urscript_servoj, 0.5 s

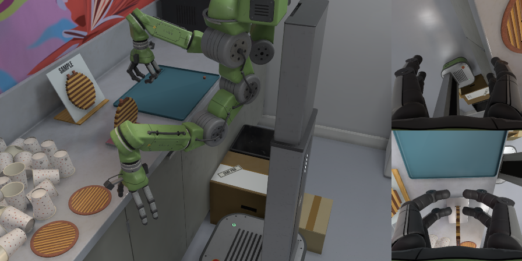R joints -25 1 88 26 114 154 -40, 502 -3 169, 0 -2 -100, -100 0 0, 20, tips 19 -18 131, 18 18 131, -18 18 130, -18 -18 131. L joints 62 -22 61 76 114 155 -158, 251 518 42, 0 0 -100, 87 -50 0, 126, tips 18 74 147, 18 -74 147, -18 -74 147, -18 74 147. Torso joints 776. Base. Camera -308 1288 940, 34 -75 -56, -92 -40 -3
servoj([-0.4396, 0.0107, 1.5347, 0.4596, 1.9880, 2.6836, -0.7010]) # right
rq_move(214) # right
set_thumb([0.019, -0.018, 0.131]) # right
set_index([0.018, 0.018, 0.131]) # right
set_middle([-0.018, 0.018, 0.130]) # right
set_ring([-0.018, -0.018, 0.131]) # right
servoj([1.0839, -0.3830, 1.0594, 1.3349, 1.9948, 2.7010, -2.7535]) # left
rq_move(0) # left
set_thumb([0.018, 0.074, 0.147]) # left
set_index([0.018, -0.074, 0.147]) # left
set_middle([-0.018, -0.074, 0.147]) # left
set_ring([-0.018, 0.074, 0.147]) # left
set_torso([0.776])
set_base([0.000, 0.000, 0.0000])

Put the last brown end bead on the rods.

servoj([-0.1975, -0.2368, 1.6073, 0.6050, 1.9820, 2.6318, -0.9186]) # right
rq_move(213) # right
set_ring([-0.018, -0.017, 0.131]) # right
servoj([1.0838, -0.3935, 1.0918, 1.3208, 1.9762, 2.7215, -2.7717]) # left
set_torso([0.770])
set_base([0.000, 0.000, -0.0001])
